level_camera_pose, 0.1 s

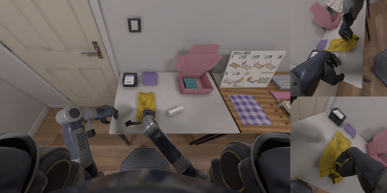R 6 648 246, 1 100 -2, 1 2 100, 0, tips 17 43 122, 21 58 125, 4 57 124, -13 54 122, -28 56 110. L -199 574 218, 0 100 0, -77 0 -64, 30, tips 15 -24 124, 21 -69 125, 4 -70 125, -13 -69 121, -28 -72 110. Base. Head 0 56. Camera 1486, 0 83 56, 100 0 0
R502662311501600498501502600000t500500500i500500500m500500500r500500500l500500500 L450643304500600500423500436030t500500500i500500500m500500500r500500500l500500500 B500500500 E500500

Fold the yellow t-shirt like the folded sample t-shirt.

R501658314501600496501504600000t500509497i500493498m500498499l500499500 L450644305500600500423500436030i500501500m500501500l500501500
